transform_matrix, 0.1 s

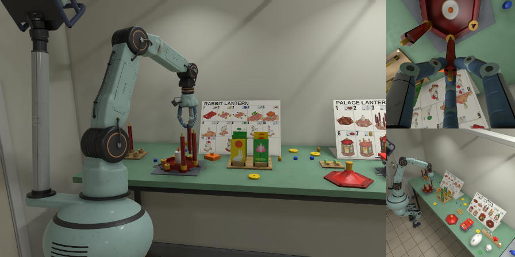R 433 -163 989, 0 1 -100, 85 52 0, 14, tips 0 -15 146, 13 7 146, -13 8 146. Base. Camera -892 -522 1274, 95 24 -21, 24 -97 -4
matrix: -0.522 0.853 -0.004 0.433 0.853 0.522 0.007 -0.163 0.008 0.000 -1.000 0.989; gripper: 0.014; thumb: 0.000 -0.015 0.146; index: 0.013 0.007 0.146; middle: -0.013 0.008 0.146
base: 0.000 0.000 0.000

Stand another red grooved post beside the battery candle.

matrix: -0.522 0.853 -0.004 0.433 0.853 0.522 0.006 -0.164 0.008 0.000 -1.000 0.987; gripper: 0.000; thumb: 0.000 -0.007 0.142; index: 0.002 0.001 0.140; middle: -0.002 0.002 0.140
